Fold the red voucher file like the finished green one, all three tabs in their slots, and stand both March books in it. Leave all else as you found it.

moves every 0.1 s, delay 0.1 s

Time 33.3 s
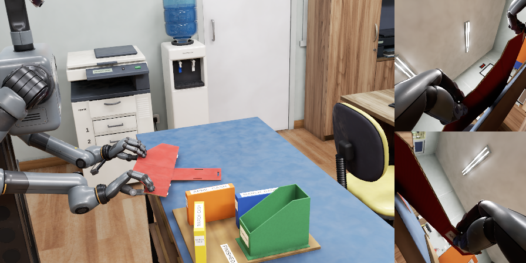C521 R451667568591541493540418541000t517540624i524555625m506552624r487549621e325625530 L436674650591542494462587530000t517460623i524446625m506447624r487449620e304637670

R517481511486493511500 L515487502509507508500
R517482511487493511500 L515487501509508508500
R517483511487492511500t505532484r500498499 L516487500509508508500
R518484511487492511500 L516487499509509508500
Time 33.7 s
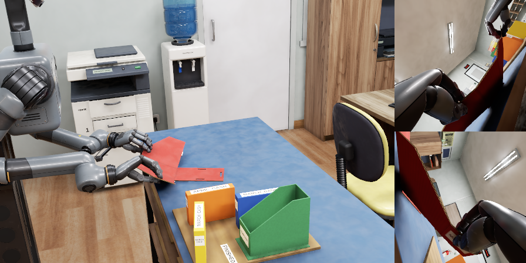C521 R458660572584553491547436561000t517540624i524555625m506552624r487549620e322628543 L442669651584553492456577546000t517460623i524446625m506448624r487450620e307637681

R519486511488492511500e524521520 L516488499509509508500i498520490m500507496r500500501
R520488511489491512500e533524502 L515489499509510508500
R520490511489491512500e540525486 L515490498509510508500
R520491512489490512500e548524472 L516490498509510508500i498520491m500507497r500502499
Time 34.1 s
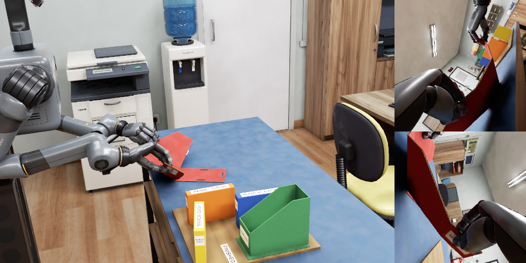C521 R466653576576564489547457577000t517540624i524555625m506552624r487549620e332636552 L448663651576564490454564562000t517460623i524446625m506448624r487449620e318634699

R520492512490490512500e555520462 L515490497508511508500
R520494512490490512500e560514459 L515492497508511508500
R520496512490489511500e563507461 L515493497508511508500
R520497512491488512500 L514494496508512508500
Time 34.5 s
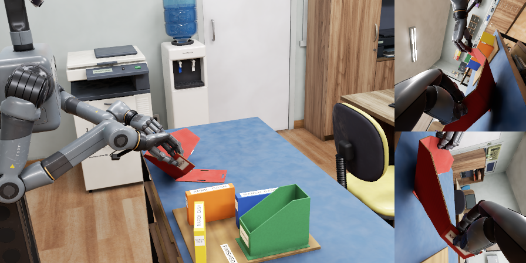C521 R473650581567573487540479589000t517540624i524555625m506552624r487549620e355645539 L454659651567574489458550576000t517461623i524446625m506448624r487450620e336623718

R521499512492488512500 L515495496508512508500
R521500513492488512500 L515496496507512508500
R519502513493487512500 L515497497507512508500
R518503512494487512500 L515499497507512508500e553441504
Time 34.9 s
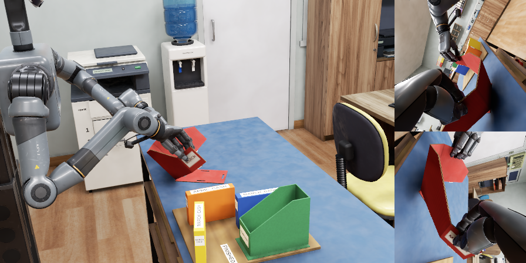C521 R481648585557581486526498596000t517540624i524555625m506552624r487549620e380645530 L459655649557582488467536587000t517460623i524446625m506448624r487450620e358603731

R516505510495489511500 L513500497506511508500e547445497
R514505509496490509500 L510502496505510507500e544449490
R512505509497491509500e517496501 L510503496505509506500i498521489r500499500e543445484
R511506509497491508500i499482491m500492496r500499500e526492505 L513504501506506505500m500505497r500502499e534460483
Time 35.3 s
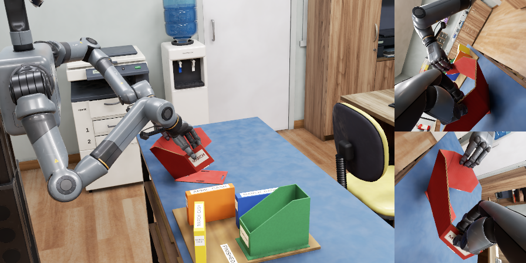C521 R488649588547587487509510599000t517540624i524555625m506552624r487549620e398641529 L464652648547587487479525594000t517460623i524446625m506448624r487451620e377580731

R511507508497491508500e516497502 L511504500505507505500e521487488
R511506507498492508500e523492504 L507504495504509506500e513506493
R511506508498491508500r500497499e524489505 L506504493504510506500e512514493
R513508509497488509500e527488509 L509504493506512507500
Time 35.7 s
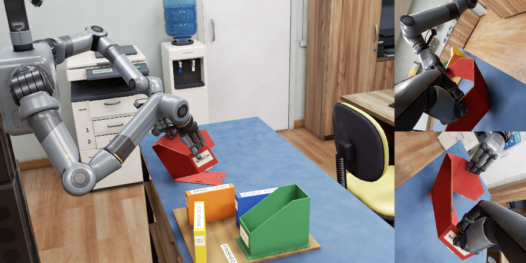C521 R491651591540591488495515599000t517540624i524555624m506552624r487550621e408637532 L467651647540591489488518598000t518460623i524445625m506448623r487452619e387570726

R513511510497486511500 L511505491506514508500
R513514510497485512500 L511505490506514508500
R512515511497485511500 L510506490506515508500
R510515511498485511500 L509508490506515508500
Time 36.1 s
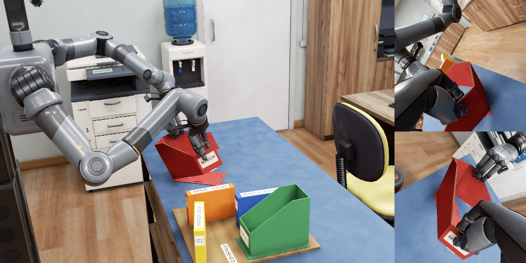C521 R496654595529595490473518595000t517540624i524554624m506552624r487551621e420631536 L471650644530595490505509599000t518460623i524445625m506449623r487452619e394575721

R509515511499484511500 L507509490506515508500t503471486m500504499
R508515511500484510500i499484492r500494497 L506510490505516508500i498520491m500507496
R506516511500484509500 L506511489505516507500
R504516510501484509500 L505511489505516507500
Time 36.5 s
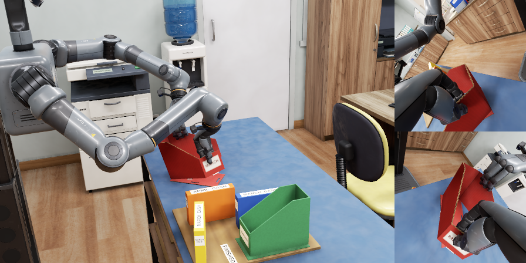C521 R499659598519598492451516586000t517540624i524554624m506553624r487551622e431624544 L475649641519598493523503597000t517460623i524445625m506448624r487452619e405578711

R503515510501484508500 L503512489505517507500e522506465
R501514510501484507500 L502512489504517507500
R498511509501484505500 L499512490503517505500
R493506508500484502500 L494511491502518502500
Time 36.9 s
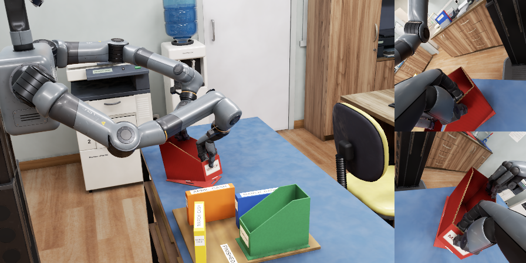C521 R500665603507600496428507569000t517541624i524555624m506553624r487551621e438616553 L477649636508600496549500587000t517460623i524445625m506448623r487451619e414580698

R488502505498484500500 L491511493501518500500
R482500501497485499500e498504492 L491511496499516498500
R482501498497487499500e497504486 L494510498499513498500
R490501498e498502491 L497511499
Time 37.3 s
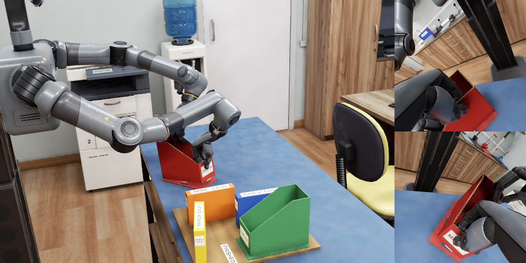C521 R495667604506600496414508550000t517541624i524555624m506553624r487551621e439616555 L474650633507600496569498572000t517460623i524446625m506448623r487450620e417581691

Ri498481492r500498499e500500497
hold
hold
R501502502501499501500 L501511499500500502500
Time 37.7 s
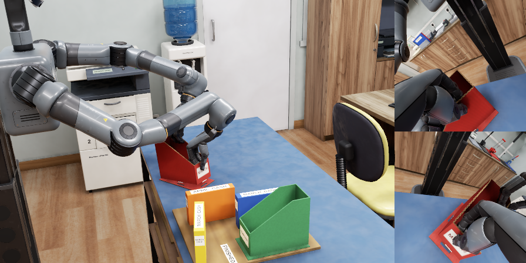C521 R492667603507600494411509544000t518540624i524555625m506552624r487549620e439616553 L474650632507600495574498568000t517460623i524446625m506448623r487450620e417581691

R501504500502498503500e503495501 L503511498501499503500
R501506500503497504500e504493501 L505512497502499503500
R502505499502498503500e504493501 L506512497502499503500
R502504500502499503500t503531484i498481490r500498499e504494501 L505512498502499503500
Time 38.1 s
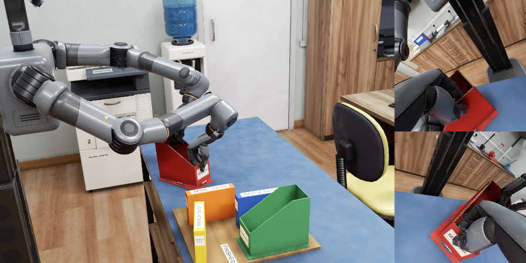C521 R492669603504600497409505542000t518540624i524555625m506551624r487548620e440614553 L474650631504600497574499568000t517460623i524446625m506447624r487450620e419582687

R502504501502499503500e504494502 L504511498502499502500
R503503501502500502500e504494502 L505511498502500502500
R503504501502500502500e503494502 L506512498502500502500
R503506500503500503500 L507512497502499502500
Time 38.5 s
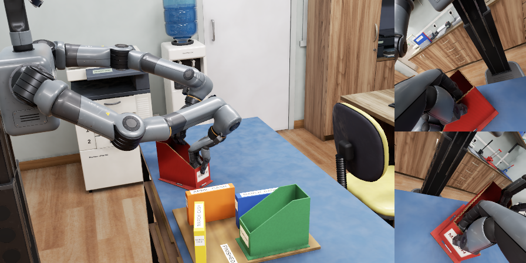C521 R492670602500600499409500541000t518540624i524556625m506551624r487547619e442612554 L475650631500600500574500568000t517459623i524446625m506447624r487449620e420583681

R504507500503500503500 L508513497502499502500
Rm500494497 L507513497
hold
hold
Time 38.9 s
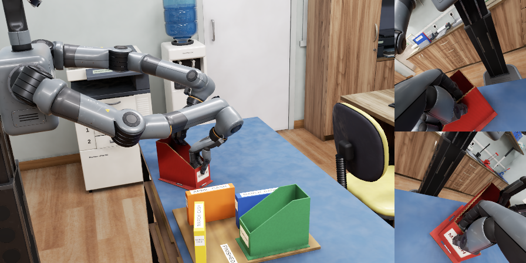C521 R492671602497600502409497541000t518541623i524556624m506551624r487547619e443610555 L476650631497600503574501568000t518459623i524445625m506447623r487449620e421583676

R502506501499497500500 L505512499499497500500
R501504501499495500500t502530485 L504512500498495499500
R500503502499494499500 L503512502498494498500
R499502502498494499500e501498499 L501511503498494498500
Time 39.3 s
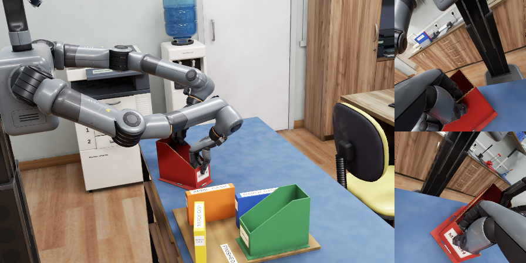C521 R492671602498600501408498538000t518541623i524556625m506551624r487547619e443610555 L476650631497600501572501570000t518459623i524446625m506447624r487449620e421583679

hold
hold
R500504500501499502500 L504512501501499501500
R501506499502499503500e502496504 L506513499502499503500
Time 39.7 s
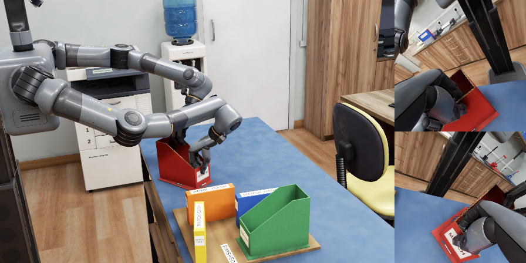C521 R492671602499600499406499534000t518540624i524556625m506550624r487546619e443609555 L475650631499600500569501572000t517459623i524446625m506446624r487448621e420583683

R502508500502500503500e502495506 L507513499502498503500
R503510500502500503500e502497508 L508514498502498503500
R503512499502499504500 L510514497503499503500
R503514499502499504500 L510515496
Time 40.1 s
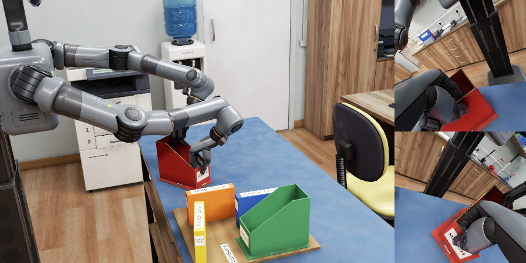C521 R492671602496600502406496534000t518540623i524556624m506550624r487546619e444607557 L476651631495600502569502573000t517459623i524446625m506446624r487448621e421583677

R503514499t503532484i498481492m500493496 L510515497501499501500
hold
hold
R503514499 L509514497
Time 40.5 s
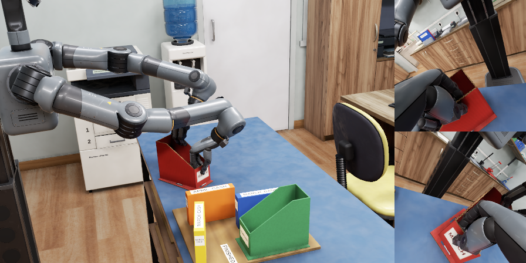C521 R492671602494600504406493533000t518541623i524557625m506550623r487546619e445606560 L476651631493600504569502572000t518459623i524445625m506446624r487448621e422584672

hold
hold
R502513500500498501500 L508514498500497499500
R502511502499495500500 L506514500499495499500
